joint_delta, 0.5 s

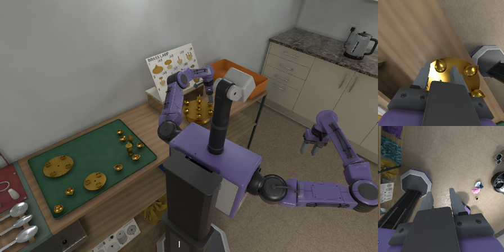R joints 118 68 78 109 -31 -125 60, 457 -309 1029, 0 0 -100, 42 -91 0, 42. L joints 122 31 23 57 -4 -76 -40, 651 365 937, 13 -19 -97, -84 -55 0, 52. Torso joints 698. Base. Camera -502 -245 1832, 62 42 -67, 59 -81 4

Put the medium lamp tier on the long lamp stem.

L687432332602551507955500 B500500500
